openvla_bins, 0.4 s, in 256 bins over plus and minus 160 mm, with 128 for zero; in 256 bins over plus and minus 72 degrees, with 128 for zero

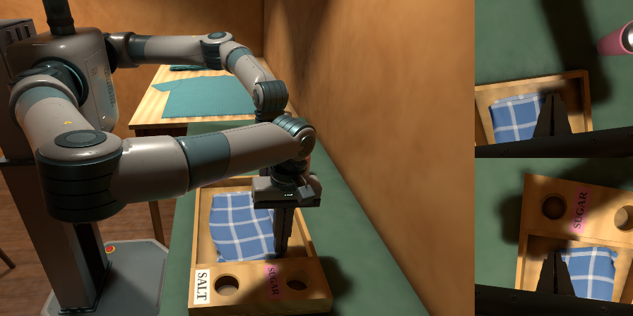R 93 189 717, -1 87 50, -100 3 -7, 3. L 77 77 911, 0 87 49, 100 -3 7, 3. Base. Camera 556, -2 -87 -49

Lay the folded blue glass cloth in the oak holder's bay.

129 129 128 128 128 128 1 129 128 129 128 128 128 1 128 128 128
